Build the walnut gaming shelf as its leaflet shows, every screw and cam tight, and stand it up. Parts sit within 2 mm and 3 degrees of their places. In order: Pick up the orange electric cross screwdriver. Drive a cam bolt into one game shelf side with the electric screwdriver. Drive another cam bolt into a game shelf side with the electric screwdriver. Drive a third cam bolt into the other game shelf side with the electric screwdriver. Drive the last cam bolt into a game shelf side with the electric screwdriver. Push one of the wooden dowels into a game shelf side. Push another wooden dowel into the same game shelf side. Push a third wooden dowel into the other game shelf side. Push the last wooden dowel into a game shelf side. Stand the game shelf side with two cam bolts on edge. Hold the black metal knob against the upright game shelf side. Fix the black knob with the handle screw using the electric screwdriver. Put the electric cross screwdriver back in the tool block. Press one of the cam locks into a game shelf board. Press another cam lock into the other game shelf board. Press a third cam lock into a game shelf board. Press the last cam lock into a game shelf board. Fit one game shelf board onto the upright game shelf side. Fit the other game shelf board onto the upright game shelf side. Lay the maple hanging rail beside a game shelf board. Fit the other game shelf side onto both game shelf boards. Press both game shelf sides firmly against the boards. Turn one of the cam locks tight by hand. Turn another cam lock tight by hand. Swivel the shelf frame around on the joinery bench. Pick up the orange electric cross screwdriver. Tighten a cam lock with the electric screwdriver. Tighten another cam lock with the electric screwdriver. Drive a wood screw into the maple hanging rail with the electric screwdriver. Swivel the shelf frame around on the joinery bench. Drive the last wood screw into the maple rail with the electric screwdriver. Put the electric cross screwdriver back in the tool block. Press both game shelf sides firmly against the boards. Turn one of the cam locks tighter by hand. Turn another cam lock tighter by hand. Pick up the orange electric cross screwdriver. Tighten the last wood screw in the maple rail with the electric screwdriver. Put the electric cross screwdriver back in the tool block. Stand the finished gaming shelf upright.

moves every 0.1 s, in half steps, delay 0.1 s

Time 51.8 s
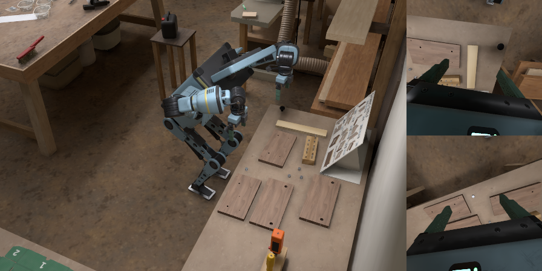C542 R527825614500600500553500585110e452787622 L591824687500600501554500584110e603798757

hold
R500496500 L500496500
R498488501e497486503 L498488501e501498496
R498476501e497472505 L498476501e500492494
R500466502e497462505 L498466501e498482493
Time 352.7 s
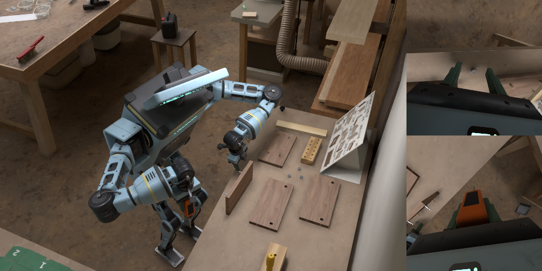C542 R469823503500600501418500443042e398783478 L532870606518596519558474577055e570798649

L585492591520524511500e494472614
L587490590517526508500e485476612
L591490589515526506500e477480608
L589490588514524503500e471484600
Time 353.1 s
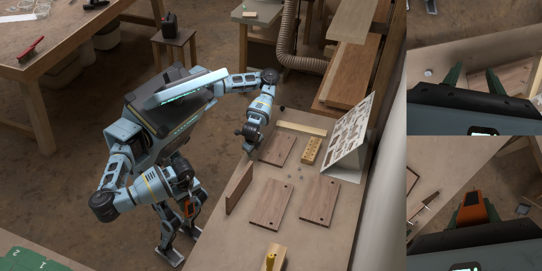C542 R469823503500600501418500443042e398783478 L551868626514594530573469561055e569792675

L589490588514524501500e467488591
L589490590516524502500
L586490594517524504500
L581492596519522507500
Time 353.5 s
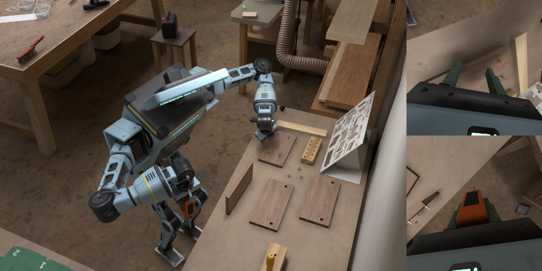C542 R469823503500600501418500443042e398783478 L571866646517591538583466543055e562789696

L576494601520522511500
L569496604521520514500
L562500608522518518500
L554502612523516522500
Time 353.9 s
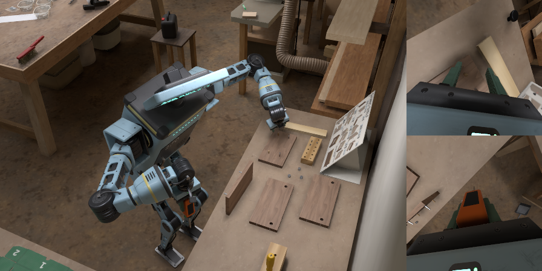C542 R469823503500600501418500443042e398783478 L587865668516586548592469525055e554790709

L545504616525514525500
L537506618524510527500
L526506618523508531500
L518504612521506530500
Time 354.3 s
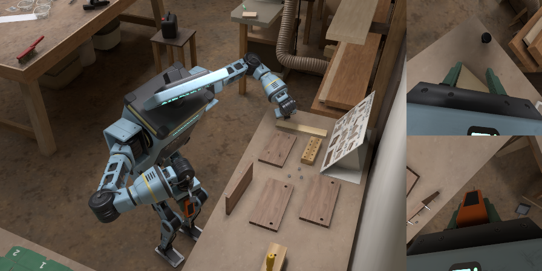C542 R469823503500600501418500443042e398783478 L597866694503578562598486513055e549792714

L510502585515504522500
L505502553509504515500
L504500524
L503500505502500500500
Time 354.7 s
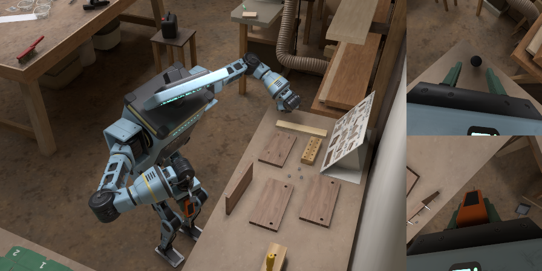C542 R469823503500600501418500443042e398783478 L599866711494571570600500509055e548792715

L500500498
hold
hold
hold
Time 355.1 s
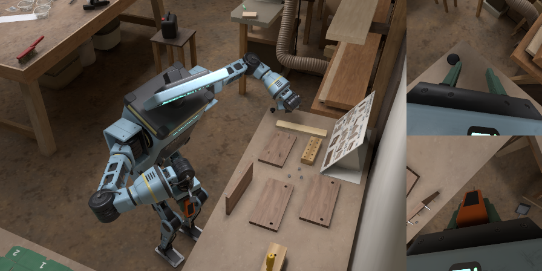C542 R469823503500600501418500443042e398783478 L599866711494571570600500509055e548792715

L473500493
L448500487
L437498486
L441498487502500500500
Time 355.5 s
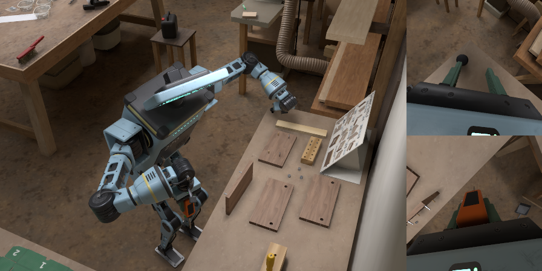C542 R469823503500600501418500443042e398783478 L590866708494571570600499509055e544792719

L465498493
L488500497
hold
hold
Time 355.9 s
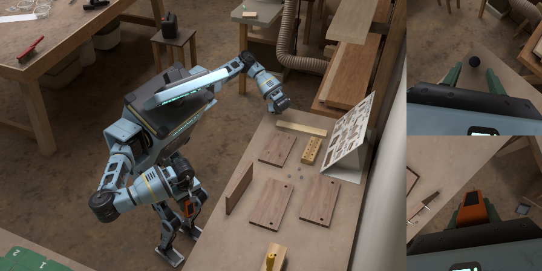C542 R469823503500600501418500443042e398783478 L585866707494571571600500509055e543792721

hold
L501510511
L501522523
L499530531
L497532530
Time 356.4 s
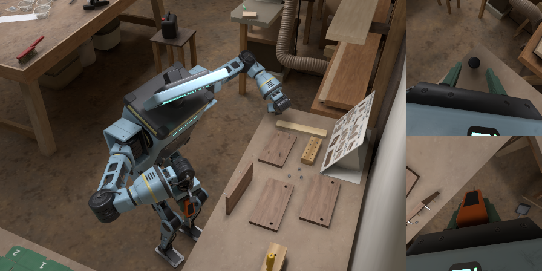C542 R469823503500600501418500443042e398783478 L585868710494570571600500509055e543792721

L497530530
L498526526
L499520520
L499514512
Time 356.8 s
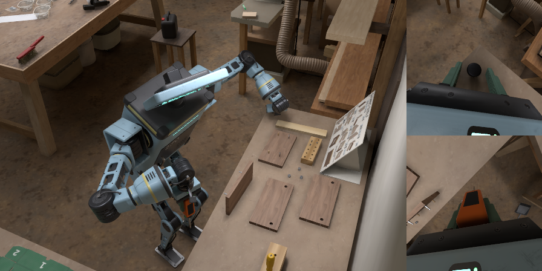C542 R469823503500600501418500443042e398783478 L585875717494570571600500509055e542792721

L499506506
L500504502498502500460
L500504502498500500460
L501502502500500500460
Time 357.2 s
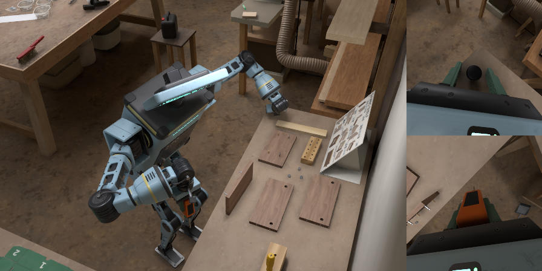C542 R469823503500600501418500443042e398783478 L584876718494571570600500509046e541792722

L503502503500500500461
hold
hold
hold
hold
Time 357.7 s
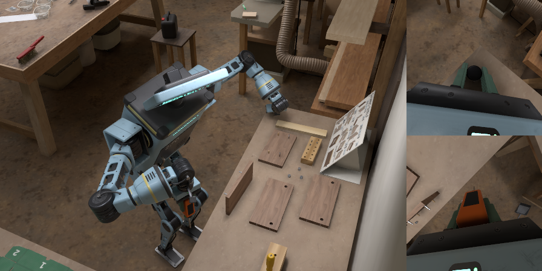C542 R469823503500600501418500443042e398783478 L584876718493571570600500509030e541792722

R522494510500504500500 L502490500
R547492520500510500500 L502474500
R577488531500516500500 L502456500
R597486541500522500500 L500448500
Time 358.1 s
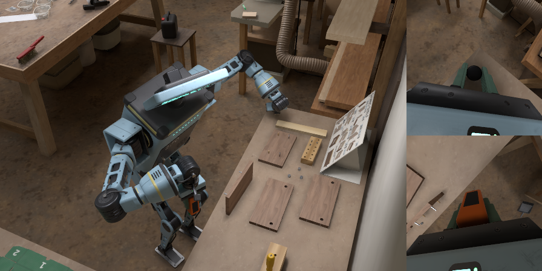C542 R479821507499600501414500449042e410782478 L585871718494571570600500509030e539792724

R605484543500524500500e614478516 L500458502
R607486543500524498500 L500474502
R606484545500524498500 L500486500
R606484545500524498500
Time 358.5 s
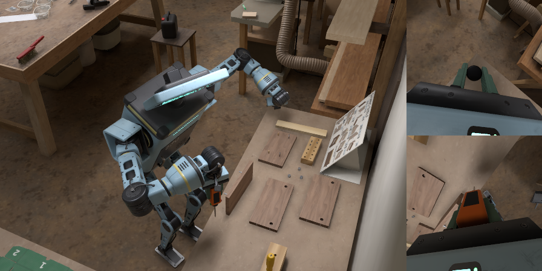C542 R502819516499600501406500465042e435778483 L585864718493571570600500509030e536791726

R609484544500524498500 L500500500
R607486543500524500500e597482557
R601486542500524500500e586482561
R592486537500522498500e579482563
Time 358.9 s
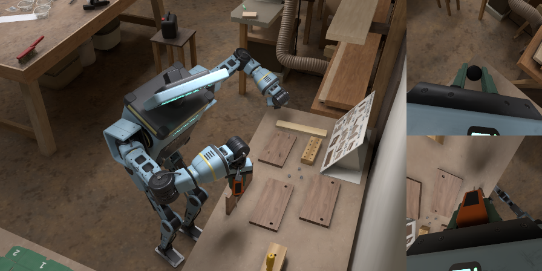C542 R523816524499600501402499481042e452776491 L585864718493571570600500509030e536791726

R567490527500516498500
R541492516500510498500
R519494507
hold
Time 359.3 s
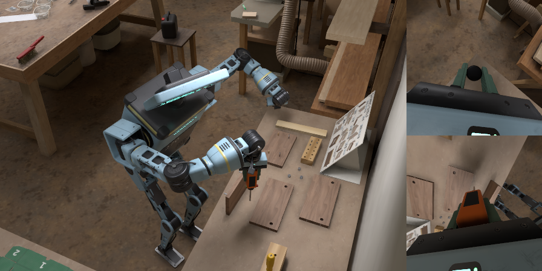C542 R536814529500600501400500491042e465773502 L585864718493571570600500509030e536791726

hold
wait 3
R498498500
hold
hold
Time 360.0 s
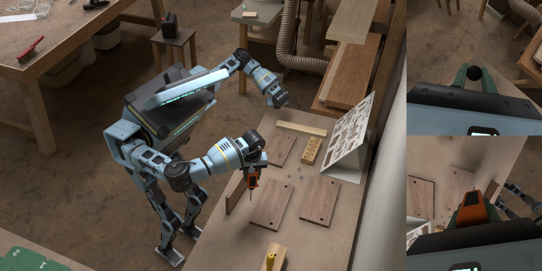C542 R536814529500600501400500491042e465773503 L585864718493571570600500509030e536791726

hold
B500501501
B502504504
R500498500 B504508509
B506513514
B508517519
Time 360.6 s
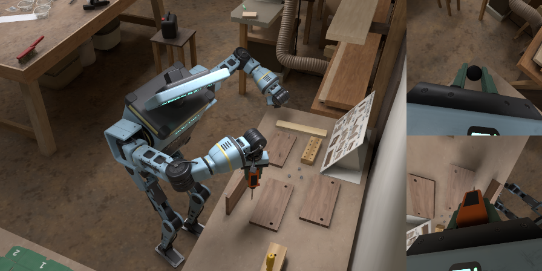C542 R540814532500600501401500489042e471773505 L585864722492571570599500511030e537791730

B509521523
B511525526
B512528529
B513530533
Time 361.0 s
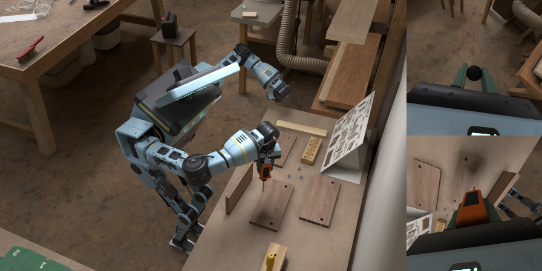C542 R555814545500600501402500482042e490773513 L587864737487571569598500518030e538791743

B514533536
B515535538
B516537539
B516537540
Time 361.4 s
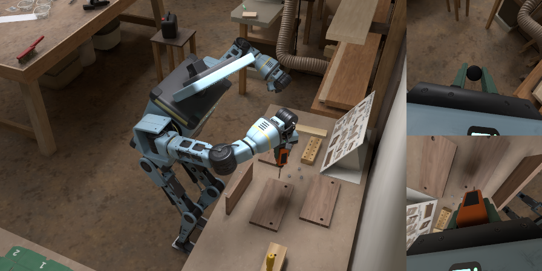C542 R575814563500600501404500473042e510773524 L587864758480571568596500528030e538791757

B516538541
B516538541
B516537540
B515536539
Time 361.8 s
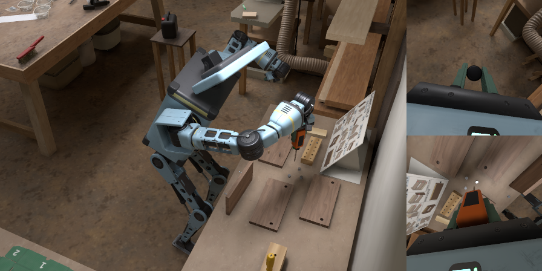C542 R599814594500600501409500459042e544773548 L584864788471571564591500541030e535791782

B515534537
B514532535
B513530532
B512527529
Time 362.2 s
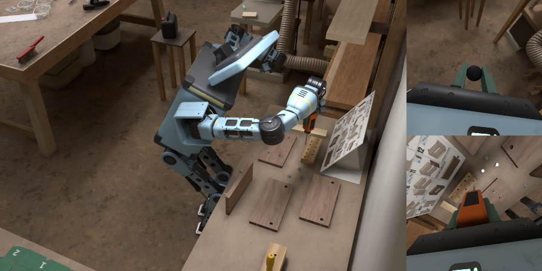C542 R614814617500600501413500451042e560773563 L579864809465571561587500550030e532791795

B510523526
B509520522
B507516517
B505512512
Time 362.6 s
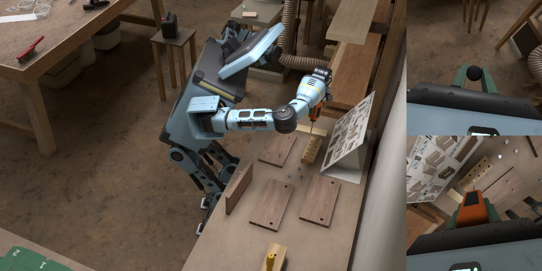C542 R624814638500600501418500443042e577773581 L573864826460571558582500557030e527791810

B503507508
hold
hold
hold
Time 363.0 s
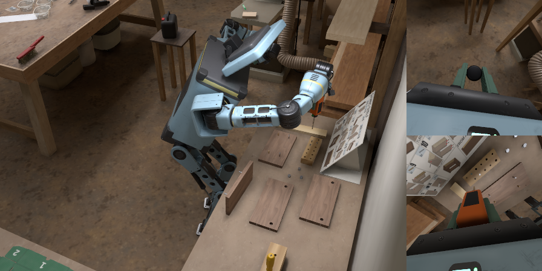C542 R626814643500600501419500442042e579773584 L572864830458571557581500559030e526791812

hold
hold
hold
hold
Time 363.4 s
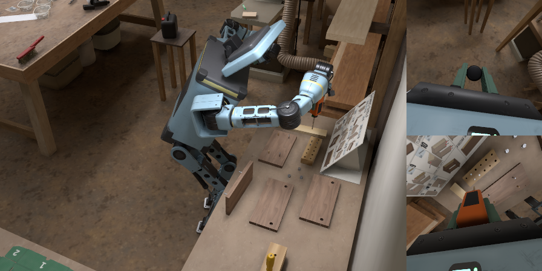C542 R626814643500600501419500442042e579773584 L572864830458571557581500559030e526791812

hold
R495520488500502500500
R492538482
R494528484
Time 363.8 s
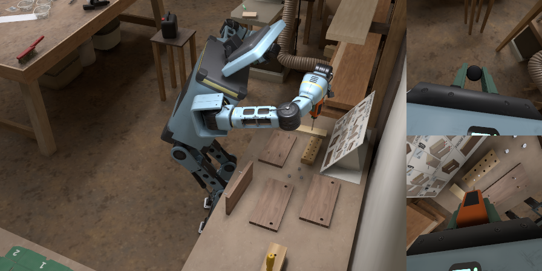C542 R626818641500600501418500442042e579774582 L572864830458571557581500559030e526791812

R497506495
hold
hold
hold
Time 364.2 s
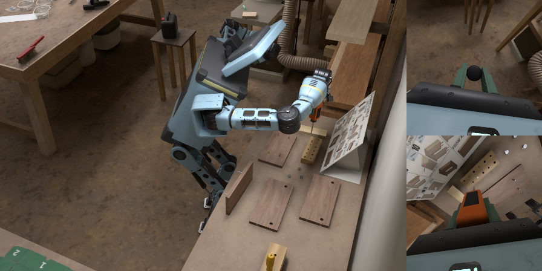C542 R625820640500600501418500442042e578777580 L572864830458571557581500559030e526791812

hold
R503506497
R505516495
R508528492
R509534490
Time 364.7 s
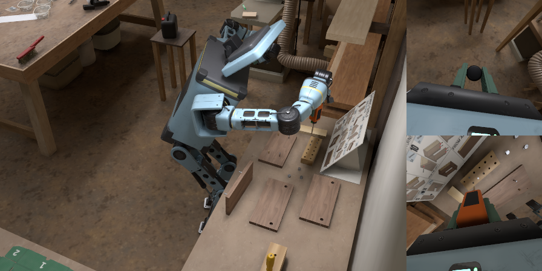C542 R626823640499600501418500442042e578778580 L572864830458571557581500559030e526791812

R506528493
R502518499
R500508500498500500500
hold
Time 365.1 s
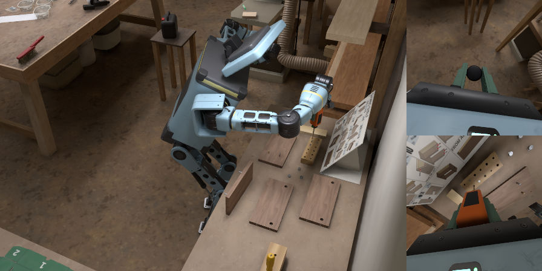C542 R627829638500600501418500442042e579782579 L572864830458571557581500559030e526791812

R500500500
R500502500
R500506500
R500506500
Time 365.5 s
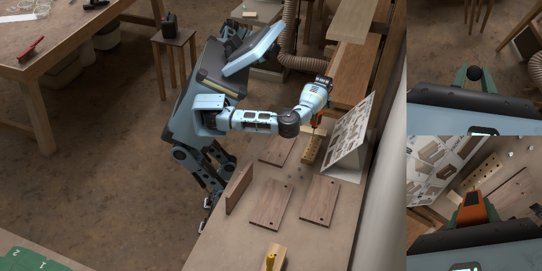C542 R627829638500600500418500442042e579782579 L572864830458571557581500559030e526791812

R500506500
hold
R500504500
hold
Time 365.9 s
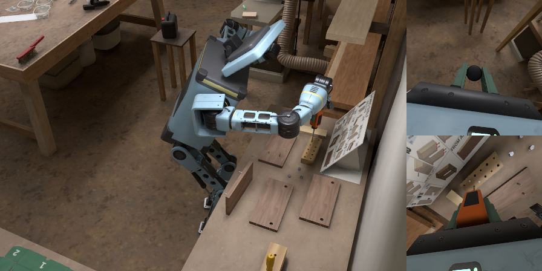C542 R627830638500600500418500442042e579782579 L572864830458571557581500559030e526791812

hold
hold
hold
R500504500
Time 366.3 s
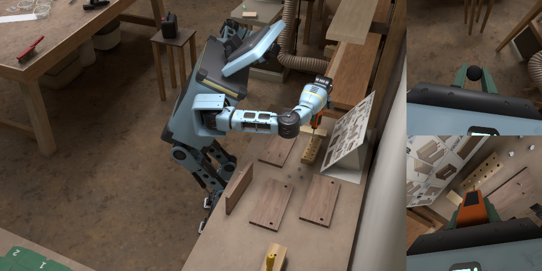C542 R627830638500600500418500442042e579782579 L572864830458571557581500559030e526791812

hold
hold
hold
hold
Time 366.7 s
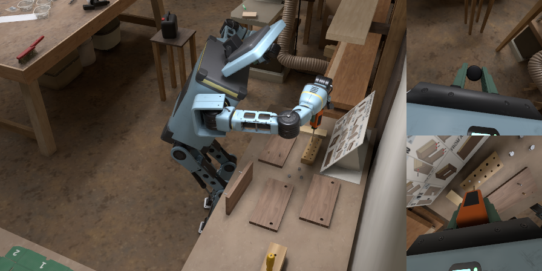C542 R627831638500600500418500442042e579783579 L572864830458571557581500559030e526791812

hold
R500494500 L516504475485508502500
R500486500 L536510447469516507500
R500476500e500484502 L553512420456524510500
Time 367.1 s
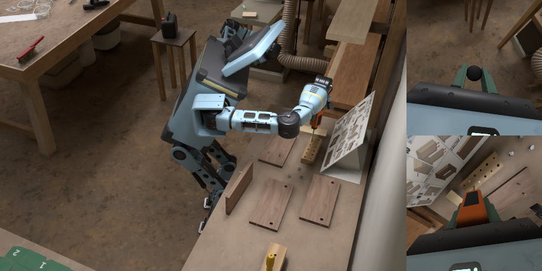C542 R627830638500600500418500442042e579783579 L574865826460575553583506555030e527791812

R500466500e498476501 L560510400446532511500
R498450500e497470503 L559500389441536512500
R494438500500500494500e493464496 L553492385443536513500
R481454503496502474500 L546488390448536512500
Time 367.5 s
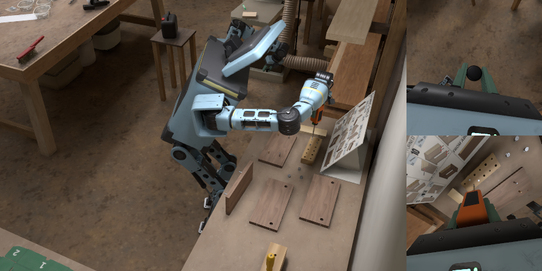C542 R627821638500600500418500442042e578778579 L586866804461587530591531526030e537792810

R466478506493502455500 L540484397450534510500
R455490507491500444500 L536480398451534508500
R451490508490500440500 L536478396449536506500
R446490509489500437500 L537478394447536505500
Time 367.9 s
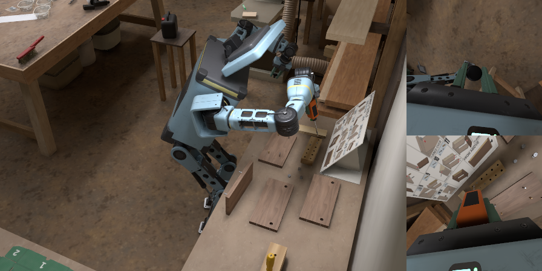C542 R618816640540591493424529442042e574771570 L596862778459591503589541482030e550791806

R444490511489500437500 L538476390446538503500
R451490508491500444500 L534472387444540501500e554498474
R465490508496500460500e505480520 L528466385444540502500e557498471
R480494505498500477500 L523460392446540503500e553502468
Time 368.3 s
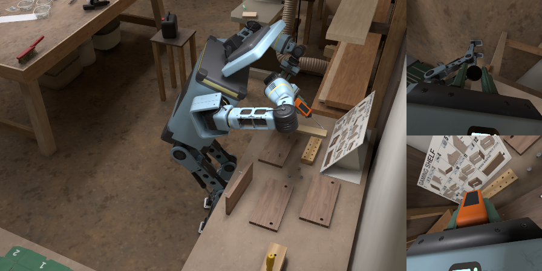C542 R607815642573568488441553439042e573767572 L603856753453586478576527441030e562791800

R491496502 L515456399445544505500e552504466
L507458415451540506500e548506466
R500498500500500500500 L501466436462532505500e536506472
L499476461475522502500
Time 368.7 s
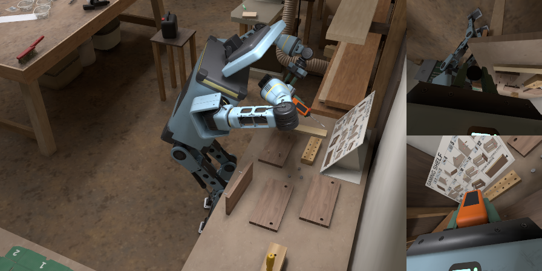C542 R606814642575565488443554438042e574766574 L605847734441573465555504416030e572792793

L500488484489510501500
hold
hold
R498498500500500498500
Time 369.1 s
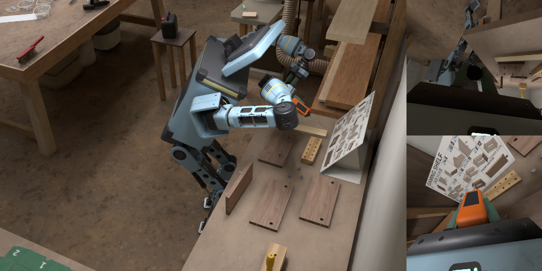C542 R606814642575565488443555438042e574766574 L605846732439570464551500414030e574793792

hold
R500498500
B500499498
B499498492
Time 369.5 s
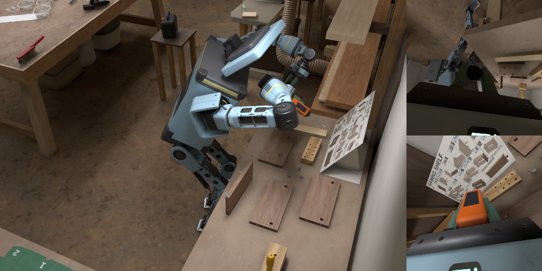C542 R606814642576564488443555439042e573766573 L605846732439571464551500414030e574793792

B497496484
B495493474
B494490465
B493487457
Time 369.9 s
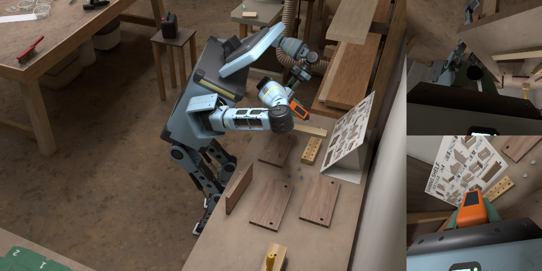C542 R602814631575564482439555443042e564766565 L607846721436571469544500410030e581793783

B492485449
B490484442
L498500500 B489483437
B488481431
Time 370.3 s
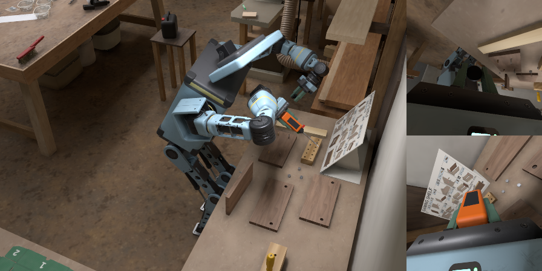C542 R590814610571564471431555453042e547766553 L609846698432570479530500405030e590793767

B487480427
B486479423
B486478421
B486478420
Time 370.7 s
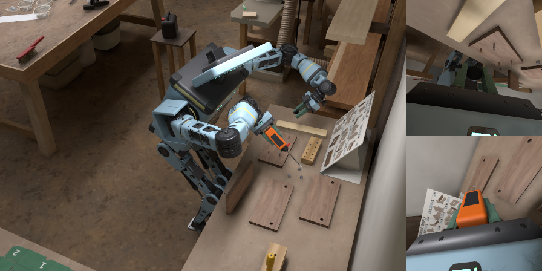C542 R567814582563564456422555469042e512766536 L605846663429570494508500400030e602793736

B486478420
B486479422
B486479424
B487480426
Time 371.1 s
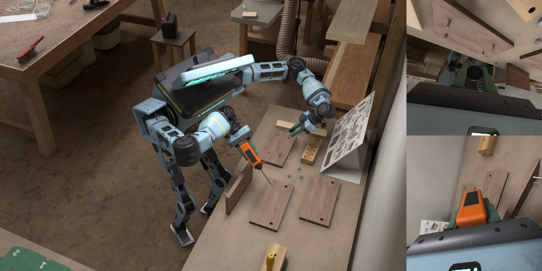C542 R536814559550564442417555489042e472766528 L593846628430570512484500401030e607793699

B488481431
B489482436
B490484442
B491486449
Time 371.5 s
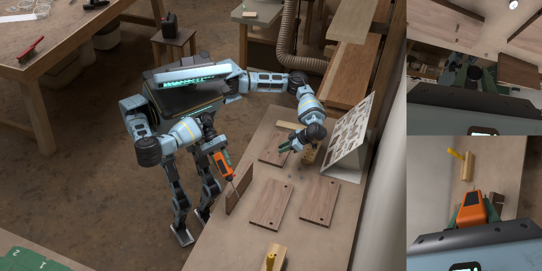C542 R505814546537564433417555507042e435766528 L575846602434571526463500407030e604793667

B493488457
B494490465
B495492473
B497495482
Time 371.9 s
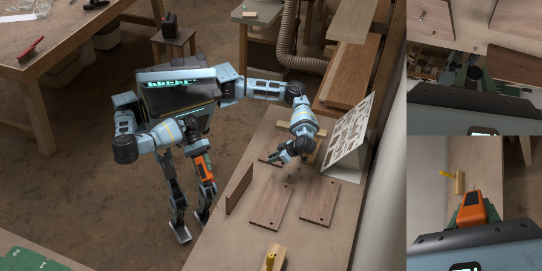C542 R484814541528564429418555518042e408766534 L561846587438571535451500413030e597793644

B499498492
hold
hold
hold
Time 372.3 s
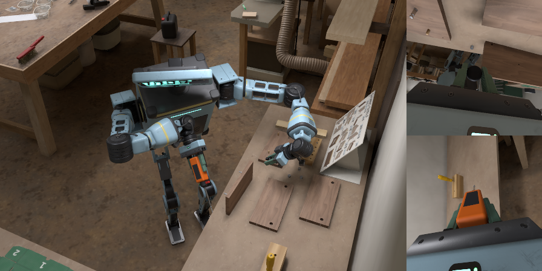C542 R482814540527564428419555519042e406766535 L560846586439571535450500413030e596793643

hold
hold
hold
R502524492493494502500 L487506484
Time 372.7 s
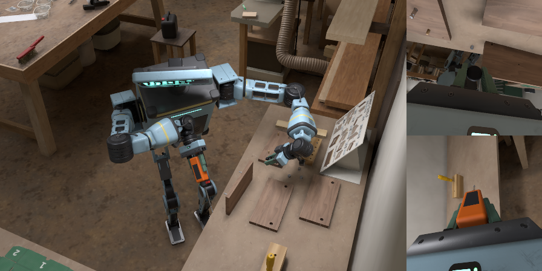C542 R482814540527564428419555519042e406766535 L560846586439571535450500413030e596793643

R505554487488486505500 L472512464
R512586484484476508500 L453518441
R519604490478466507500 L441524423
R523610506474454504500 L434528418500502500500e465514409
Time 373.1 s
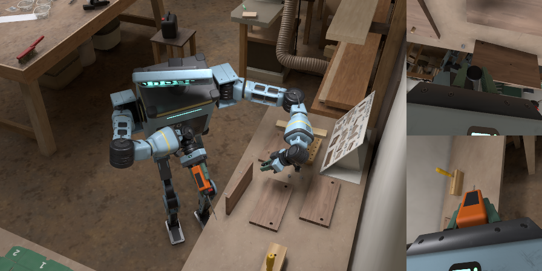C542 R485832537537557426415552497042e408775533 L550850574439570536450500413030e593796630

R521606522470448505500 L434528418e459512409
R493598535459458506500 L437526421e453516414
R462586544451472506500e520600503 L443524430e452518426
R440568557451484504500e494640509 L459516449
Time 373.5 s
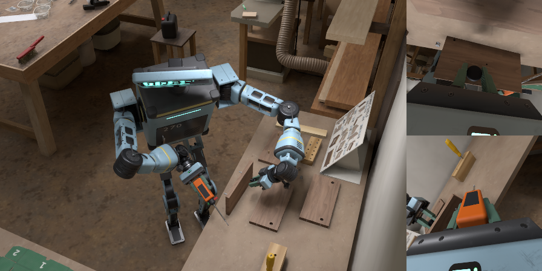C542 R485851543556541428419543460042e411786532 L538855558439570537449500414030e585798615

R431552569453492505500e480654522 L473510468
R443536587456490503500e482644533 L487504486
R464522602458480502500e483626543
R497512611461464501500e485598542
